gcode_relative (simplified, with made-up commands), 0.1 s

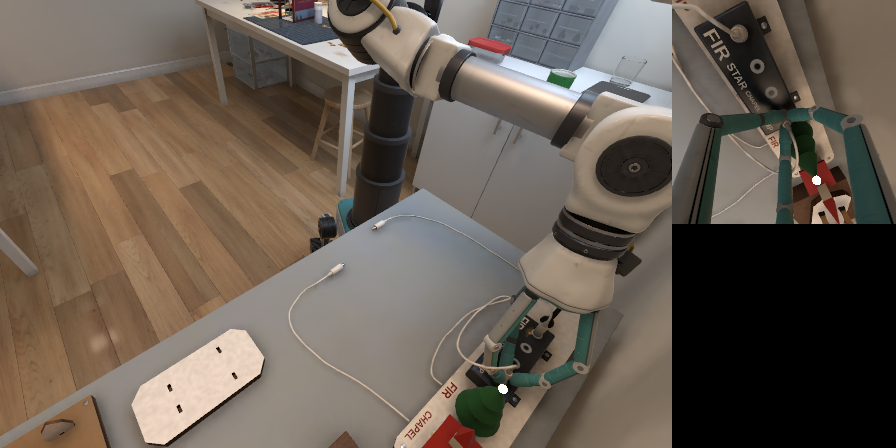R 732 -78 51, 21 -10 -97, 88 -42 23, 6, tips 0 -7 198, 8 5 199, -9 7 199. Base. Camera 853 -349 473, -70 17 -70, 19 98 5

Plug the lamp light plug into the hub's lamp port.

G91 G1 X0.0 Y0.0 Z0.0 A0.0 B0.0 C0.0 S8.5
